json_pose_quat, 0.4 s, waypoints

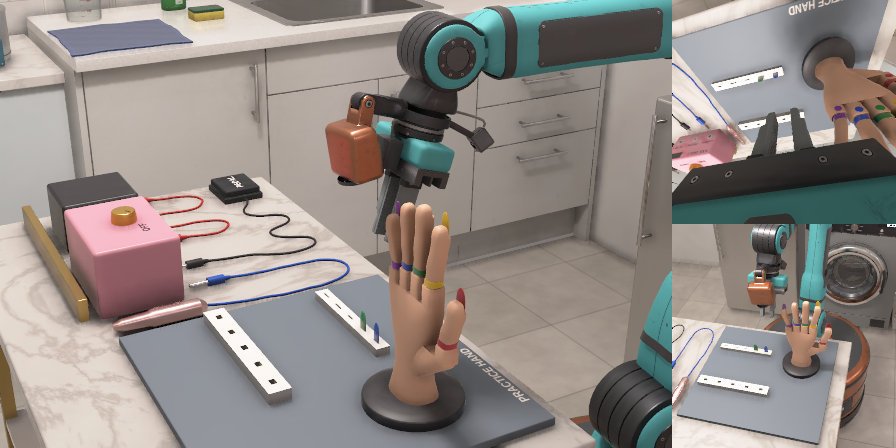R 498 -11 187, 30 2 -95, -9 100 0, 19. Camera 965 978 674, -34 -85 -40, -93 38 -1
{"arm": {"position": [0.498, -0.011, 0.187], "rotation": [0.151, -0.044, 0.987, 0.005], "gripper": 0.019}}

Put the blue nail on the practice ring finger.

{"arm": {"position": [0.504, -0.022, 0.047], "rotation": [0.151, -0.041, 0.988, 0.007]}}
